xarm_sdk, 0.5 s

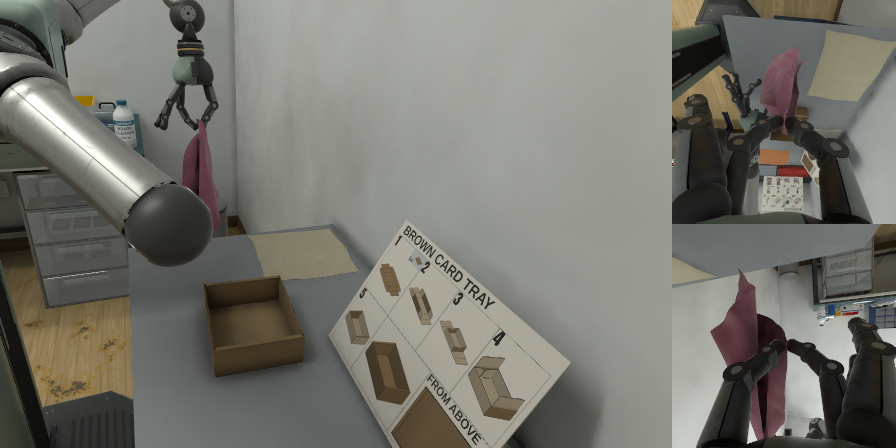R 333 38 160, 22 90 -37, -97 24 1, 0, tips 0 -8 147, 23 78 145, 0 10 148, -23 87 141. L 393 100 359, 1 -24 -97, 100 -4 1, 0, tips 0 10 146, 23 -89 140, 0 -8 148, -23 -78 145. Base. Camera 228 -1029 670, 39 80 -45, 91 -40 8
right.set_servo_cartesian([332.7, 38.3, 159.8, 179.2, 68.4, -104.5])
right.set_gripper_position(0)
right.move_thumb(0.0, -7.5, 147.0)
right.move_index(23.0, 77.9, 145.0)
right.move_middle(0.0, 9.7, 148.2)
right.move_ring(-23.0, 86.7, 141.4)
left.set_servo_cartesian([392.7, 99.5, 359.4, 179.2, 13.9, 87.8])
left.set_gripper_position(0)
left.move_thumb(0.0, 10.1, 146.1)
left.move_index(23.0, -88.6, 140.4)
left.move_middle(0.0, -7.5, 148.4)
left.move_ring(-23.0, -77.8, 145.0)
base.move(0.0, 0.0, 0.0)

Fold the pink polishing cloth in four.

right.set_servo_cartesian([340.0, 42.6, 157.7, 180.0, 67.2, -103.7])
right.set_gripper_position(3)
right.move_thumb(0.0, 5.2, 141.2)
right.move_index(23.0, 78.6, 144.5)
right.move_middle(0.0, -7.1, 141.4)
right.move_ring(-23.0, 87.0, 141.2)
left.set_servo_cartesian([398.0, 107.6, 352.0, 184.6, 14.1, 103.4])
left.set_gripper_position(2)
left.move_thumb(0.0, -1.5, 141.5)
left.move_index(23.0, -89.2, 139.8)
left.move_middle(0.0, 9.4, 140.6)
left.move_ring(-23.0, -77.9, 144.9)
